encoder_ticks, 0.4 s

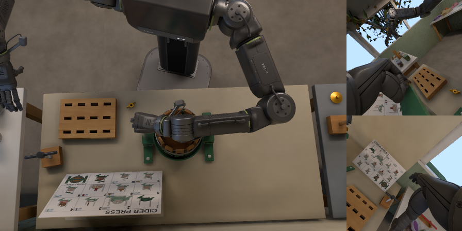R joints 148 99 -123 117 93 -72 1, 432 -400 1140, 10 4 -99, 94 34 11, 81, tips 13 -31 89, 18 110 90, 3 111 91, -10 111 88, -26 106 69. L joints 78 42 -78 113 107 -46 -23, 428 -20 1064, -6 -33 -94, -8 94 -32, 0, tips 18 -37 67, 14 -42 105, 5 -37 62, -8 -34 55, -19 -32 50. Torso joints 748. Base. Camera 591 137 2048, -20 -5 -98, -23 97 0
3729,3173,645,3374,3108,1231,2063,81,13,-31,89,18,110,90,3,111,91,-10,111,88,-26,106,69,2934,2521,1166,3331,3261,1529,1790,0,18,-37,67,14,-42,105,5,-37,62,-8,-34,55,-19,-32,50,748,0,0,2048

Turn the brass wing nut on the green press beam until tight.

3729,3170,644,3373,3107,1232,2064,81,13,-31,89,18,110,90,3,110,91,-10,111,88,-26,106,69,2921,2540,1191,3258,3340,1478,1677,0,18,-37,67,13,-45,105,5,-37,62,-8,-34,55,-18,-32,50,748,0,0,2048
